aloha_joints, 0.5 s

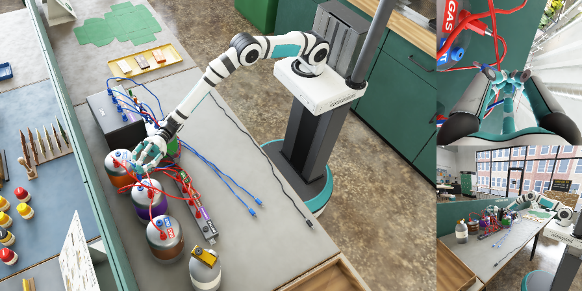R joints 1 67 66 -48 -54 61, 927 141 272, 81 59 0, 27 -38 88, 8, tips 0 -12 146, 4 -2 142, 8 8 146, -10 9 146, -13 -4 146. Torso joints 747. Base. Camera 1008 910 1285, -30 -56 -78, -88 47 0
[0.013, 1.161, 1.157, -0.833, -0.949, 1.060, 0.05, 0.000, -0.012, 0.146, 0.004, -0.002, 0.142, 0.008, 0.008, 0.146, -0.010, 0.009, 0.146, -0.013, -0.004, 0.146, 0.747, 0.000, 0.000, 0.000]

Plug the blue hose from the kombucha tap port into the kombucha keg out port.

[-0.003, 1.214, 1.066, -0.835, -0.912, 1.084, 0.00, 0.000, -0.003, 0.142, -0.001, 0.000, 0.139, -0.001, -0.001, 0.138, 0.000, 0.000, 0.138, -0.002, -0.001, 0.139, 0.748, 0.000, 0.000, 0.000]
